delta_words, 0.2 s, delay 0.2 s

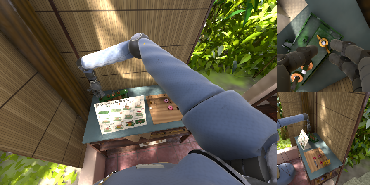R -383 683 613, 0 100 0, -87 0 49, 22, tips 0 -23 177, 15 21 178, -15 21 179. Base. Head -13 46. Camera 871, 0 72 69, 100 0 0

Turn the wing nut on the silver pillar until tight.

R left 5 up 1 away 1 ccw 28 open 1t500500500i500500500m500500500 B500500500 E501500
